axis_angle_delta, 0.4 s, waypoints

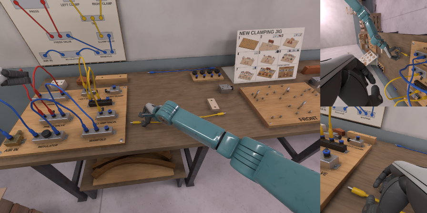R 596 15 22, 3 50 -87, 100 -7 0, 10, tips 17 29 107, 18 65 108, 7 43 74. L 524 319 335, 75 -15 -64, 20 98 0, 0, tips 18 -36 106, 18 -57 108, 6 -44 74. Base. Head -7 46. Camera 135 -10 585, 69 -9 -72, -13 -99 0

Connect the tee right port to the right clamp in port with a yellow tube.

right position: 0.1 0.3 -0.7; rotation: 0.70 -0.09 0.71 0.7; gripper: 1.0; thumb: 0.0 0.1 0.0; index: 0.0 0.0 0.0; middle: 0.0 0.0 0.0
left position: 0.0 0.0 0.0; thumb: -0.1 0.0 0.0; index: 0.0 0.0 0.0; middle: 0.0 0.0 0.0
base: 0.0 0.0 0.0
